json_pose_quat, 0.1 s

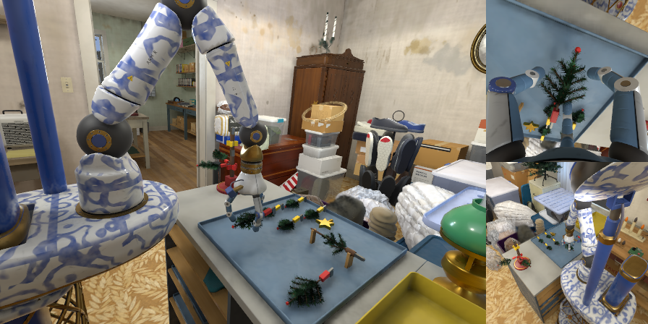R 385 -135 94, 1 0 -100, 20 98 0, 75, tips 0 -47 146, 38 22 147, -40 24 146. Base. Camera 1 -619 456, 56 77 -29, 81 -58 5
{"arm": {"position": [0.385, -0.135, 0.094], "rotation": [0.003, 0.098, 0.995, -0.002], "gripper": 0.075, "thumb": [0.000, -0.047, 0.146], "index": [0.038, 0.022, 0.147], "middle": [-0.040, 0.024, 0.146]}, "base": [0.000, 0.000, 0.000]}

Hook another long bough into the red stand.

{"arm": {"position": [0.385, -0.135, 0.096], "rotation": [0.002, 0.099, 0.995, -0.002], "gripper": 0.060, "thumb": [0.000, -0.040, 0.146], "index": [0.030, 0.016, 0.145], "middle": [-0.031, 0.018, 0.145]}}
